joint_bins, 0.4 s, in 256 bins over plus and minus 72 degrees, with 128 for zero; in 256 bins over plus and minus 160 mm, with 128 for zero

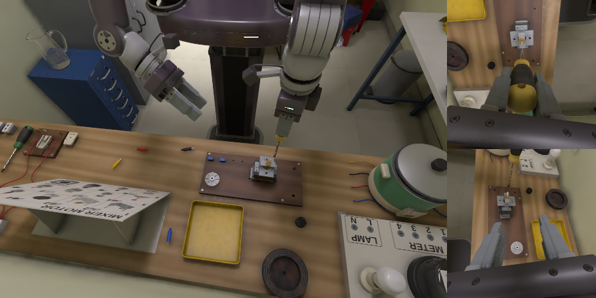R joints 3 -6 69 93 86 50 1, 399 -38 324, 25 75 -62, 92 1 38, 50. L joints -3 14 30 102 -2 34 81, 419 171 317, 2 2 -100, -97 24 -1, 33. Torso joints 874. Base. Camera 739 89 738, -49 -10 -87, -14 99 -4

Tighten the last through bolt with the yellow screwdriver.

128 128 128 128 128 128 128 137 131 131 129 126 129 128 195 0 128 128 128 128
